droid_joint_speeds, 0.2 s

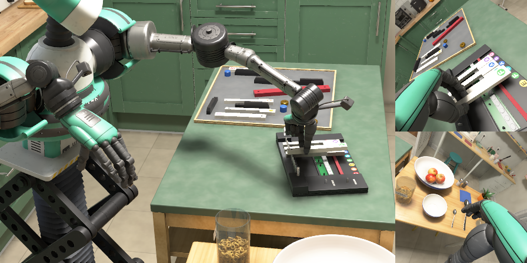R joints 91 95 -51 130 -90 83 -145, 402 -332 269, 1 0 -100, 100 1 1, 96, tips 15 -12 123, 21 106 124, 4 106 125, -13 107 122, -28 104 102. L joints 102 15 -113 43 84 -108 142, 612 266 62, 1 4 -100, 45 -89 -3, 7, tips 15 -36 124, 23 -59 125, 6 -58 126, -10 -43 56, -22 -42 51. Torso joints 229. Base. Camera 1086 -1215 915, -42 78 -46, 89 45 -4

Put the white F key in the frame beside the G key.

[0.00, 0.00, 0.00, 0.00, 0.00, 0.00, 0.00, 0.00, 0.000, 0.000, 0.000, 0.000, 0.000, 0.000, 0.000, 0.000, 0.000, 0.000, 0.000, 0.000, 0.000, 0.000, 0.000, -0.07, -0.12, 0.02, -0.31, 0.04, -0.04, -0.29, 1.00, 0.000, 0.000, 0.000, 0.000, 0.000, 0.000, 0.000, 0.000, 0.000, 0.000, 0.000, 0.000, 0.000, 0.000, 0.000, 0.000, 0.000, 0.000, 0.00]
